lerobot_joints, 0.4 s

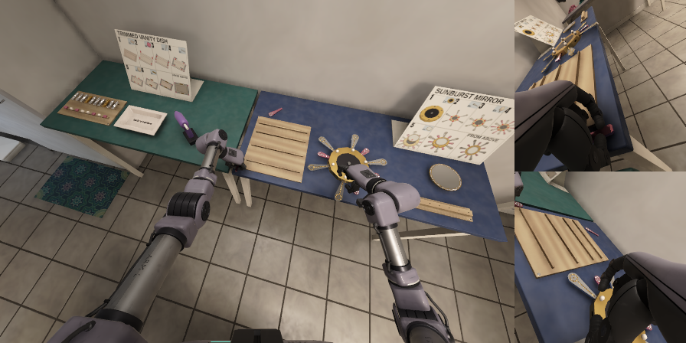R joints -6 33 121 33 -66 3, 470 -350 134, 13 4 -99, 96 25 13, 20, tips 16 22 108, 23 71 109, 5 43 74, -11 40 66, -27 38 60. L joints 48 -6 31 34 -79 -93, 593 101 -5, 0 0 -100, 2 100 0, 0, tips 15 -35 108, 22 -56 110, 5 -45 63, -12 -42 56, -28 -39 51. Torso joints 634. Base. Head 0 66. Camera 220 0 786, 41 0 -91, 0 -100 0
{"right_j1.pos": -5.7, "right_j2.pos": 33.1, "right_j3.pos": 121.0, "right_j4.pos": 33.5, "right_j5.pos": -65.7, "right_j6.pos": 2.8, "right_grip.pos": 21, "right_thumb_x.pos": 15.8, "right_thumb_y.pos": 22.1, "right_thumb_z.pos": 108.0, "right_index_x.pos": 23.1, "right_index_y.pos": 71.3, "right_index_z.pos": 109.5, "right_middle_x.pos": 5.0, "right_middle_y.pos": 43.5, "right_middle_z.pos": 73.8, "right_ring_x.pos": -11.3, "right_ring_y.pos": 40.3, "right_ring_z.pos": 65.6, "right_little_x.pos": -27.1, "right_little_y.pos": 37.9, "right_little_z.pos": 59.7, "left_j1.pos": 48.4, "left_j2.pos": -6.2, "left_j3.pos": 30.9, "left_j4.pos": 33.6, "left_j5.pos": -79.2, "left_j6.pos": -93.1, "left_grip.pos": 0, "left_thumb_x.pos": 15.1, "left_thumb_y.pos": -34.9, "left_thumb_z.pos": 108.1, "left_index_x.pos": 21.6, "left_index_y.pos": -55.8, "left_index_z.pos": 110.1, "left_middle_x.pos": 5.0, "left_middle_y.pos": -44.5, "left_middle_z.pos": 63.4, "left_ring_x.pos": -11.7, "left_ring_y.pos": -42.2, "left_ring_z.pos": 55.7, "left_little_x.pos": -27.6, "left_little_y.pos": -39.4, "left_little_z.pos": 51.4, "t1.pos": 634.2, "forward.pos": 0.0, "left.pos": 0.0, "turn_left.pos": 0.0, "pan.pos": 0.1, "tilt.pos": 65.9}

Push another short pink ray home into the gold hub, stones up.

{"right_j1.pos": -5.7, "right_j2.pos": 33.2, "right_j3.pos": 121.0, "right_j4.pos": 33.5, "right_j5.pos": -65.6, "right_j6.pos": 2.8, "right_grip.pos": 21, "right_thumb_x.pos": 15.8, "right_thumb_y.pos": 21.7, "right_thumb_z.pos": 108.5, "right_index_x.pos": 23.0, "right_index_y.pos": 71.4, "right_index_z.pos": 109.4, "right_middle_x.pos": 5.0, "right_middle_y.pos": 43.9, "right_middle_z.pos": 73.5, "right_ring_x.pos": -11.6, "right_ring_y.pos": 40.9, "right_ring_z.pos": 64.9, "right_little_x.pos": -27.4, "right_little_y.pos": 38.0, "right_little_z.pos": 59.5, "left_j1.pos": 45.9, "left_j2.pos": -7.9, "left_j3.pos": 41.4, "left_j4.pos": 31.6, "left_j5.pos": -85.4, "left_j6.pos": -87.6, "left_grip.pos": 0, "left_thumb_x.pos": 17.0, "left_thumb_y.pos": -42.5, "left_thumb_z.pos": 104.4, "left_index_x.pos": 21.1, "left_index_y.pos": -46.4, "left_index_z.pos": 103.8, "left_middle_x.pos": 5.0, "left_middle_y.pos": -45.4, "left_middle_z.pos": 62.4, "left_ring_x.pos": -11.7, "left_ring_y.pos": -43.2, "left_ring_z.pos": 55.2, "left_little_x.pos": -27.6, "left_little_y.pos": -40.4, "left_little_z.pos": 50.5, "t1.pos": 634.3, "forward.pos": -0.2, "left.pos": 0.0, "turn_left.pos": 0.0, "pan.pos": 0.0, "tilt.pos": 65.9}
